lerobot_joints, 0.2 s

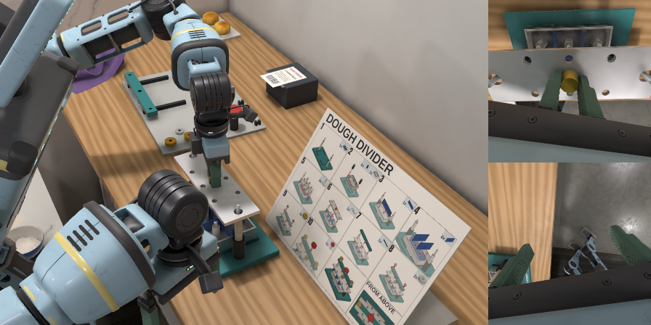R joints 142 64 -93 104 -76 105 -99, 469 -363 1058, 0 0 -100, -64 -77 0, 110. L joints 139 19 -104 96 109 -82 89, 487 46 979, -1 0 -100, 26 -97 0, 23. Torso joints 384. Base. Camera 577 -953 1789, -2 79 -61, 100 2 -1
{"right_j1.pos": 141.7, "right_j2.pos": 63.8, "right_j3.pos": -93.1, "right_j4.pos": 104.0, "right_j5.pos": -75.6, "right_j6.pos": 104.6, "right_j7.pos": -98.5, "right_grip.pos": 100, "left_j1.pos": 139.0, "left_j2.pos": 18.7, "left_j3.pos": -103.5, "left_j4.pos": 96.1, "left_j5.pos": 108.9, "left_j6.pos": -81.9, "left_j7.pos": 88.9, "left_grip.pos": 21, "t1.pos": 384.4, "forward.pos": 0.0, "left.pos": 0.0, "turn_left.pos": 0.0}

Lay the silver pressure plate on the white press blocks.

{"right_j1.pos": 141.7, "right_j2.pos": 63.9, "right_j3.pos": -93.1, "right_j4.pos": 104.1, "right_j5.pos": -75.6, "right_j6.pos": 104.6, "right_j7.pos": -98.5, "right_grip.pos": 100, "left_j1.pos": 138.1, "left_j2.pos": 18.7, "left_j3.pos": -103.9, "left_j4.pos": 96.7, "left_j5.pos": 107.9, "left_j6.pos": -81.1, "left_j7.pos": 89.3, "left_grip.pos": 0, "t1.pos": 384.6, "forward.pos": 0.0, "left.pos": 0.0, "turn_left.pos": 0.0}
